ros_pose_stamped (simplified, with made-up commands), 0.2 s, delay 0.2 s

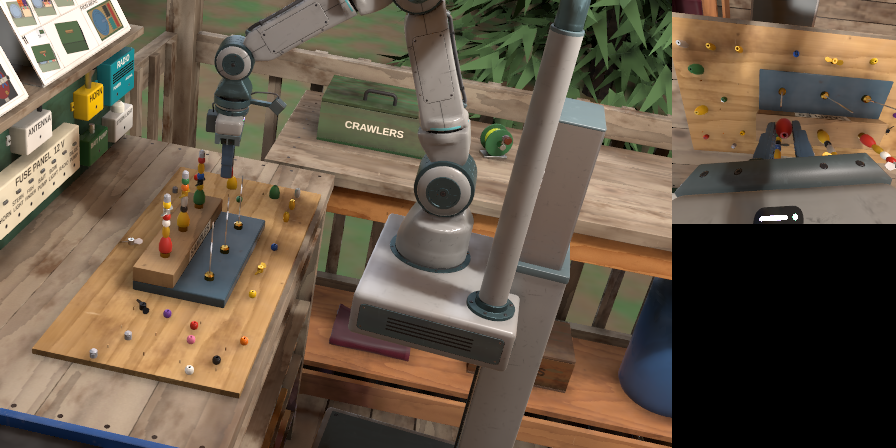R 477 80 165, 0 0 -100, -26 96 0, 22. Base. Camera 0 1448 865, 16 -86 -48, -96 -25 14
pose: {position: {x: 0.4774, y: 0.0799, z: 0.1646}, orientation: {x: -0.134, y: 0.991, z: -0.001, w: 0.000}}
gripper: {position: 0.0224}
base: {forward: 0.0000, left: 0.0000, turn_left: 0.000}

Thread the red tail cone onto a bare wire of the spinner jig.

pose: {position: {x: 0.4544, y: 0.1744, z: 0.1825}, orientation: {x: -0.081, y: 0.997, z: -0.001, w: -0.002}}
gripper: {position: 0.0000}
